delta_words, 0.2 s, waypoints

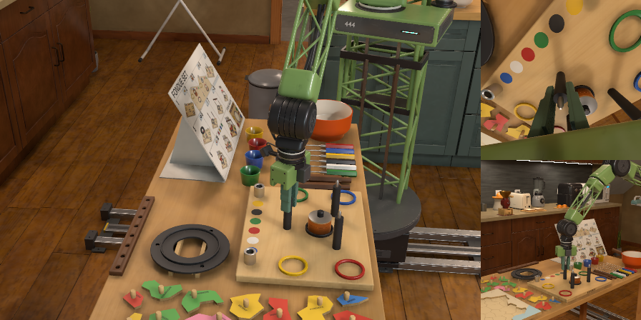R 117 807 1209, 0 100 0, 54 0 84, 19. Base. Camera 885, 0 49 87, 100 0 0

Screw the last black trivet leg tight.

R away 2 cw 18 close 19 B500500500
